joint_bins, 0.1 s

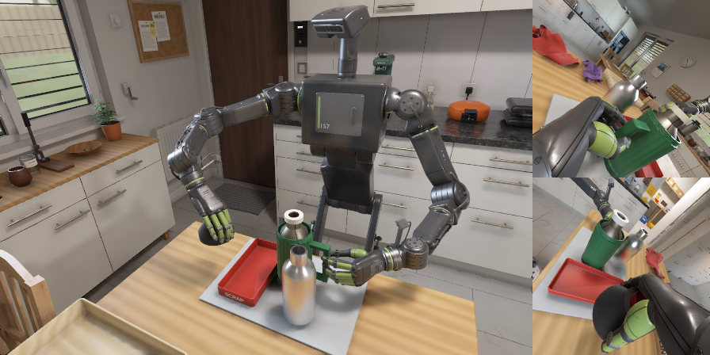R joints 76 45 -80 72 110 -63 -55, 559 -218 170, 0 -1 -100, 29 96 -1, 96, tips 15 -9 124, 21 103 125, 4 104 125, -13 100 122, -28 97 106. L joints 14 32 -24 84 120 -38 -3, 503 104 130, -5 -99 -14, -100 5 0, 16, tips 14 -31 124, 23 -62 126, 2 -62 125, -14 -62 122, -27 -57 109. Torso joints 463. Base. Camera 1141 280 703, -78 -43 -45, -46 88 -5

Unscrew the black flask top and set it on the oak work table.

123 131 128 125 125 137 134 219 128 128 128 128 128 128 128 128 128 128 128 128 128 128 128 128 128 128 128 128 128 128 4 128 128 128 128 128 128 128 128 128 128 128 128 128 128 128 128 128 128 128
